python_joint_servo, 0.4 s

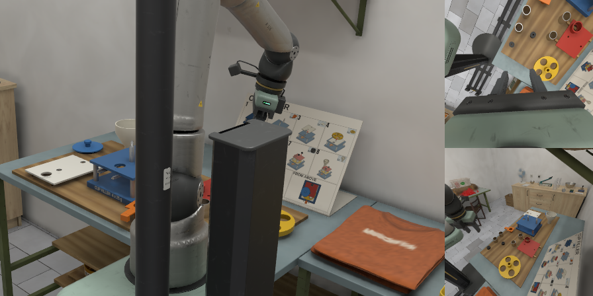R joints 62 8 -21 116 17 62 51, 140 -381 1125, 19 10 -98, 60 -80 3, 46. Torso joints 594. Base. Camera -619 697 1590, 58 -73 -35, -77 -63 5
arm.servo_j([1.086, 0.148, -0.374, 2.032, 0.293, 1.075, 0.883])
arm.gripper.move(0.046)
torso.move(0.594)
base.move(0.000, 0.000, 0.000)

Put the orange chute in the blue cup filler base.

arm.servo_j([1.061, 0.224, -0.288, 2.016, 0.281, 1.145, 0.493])
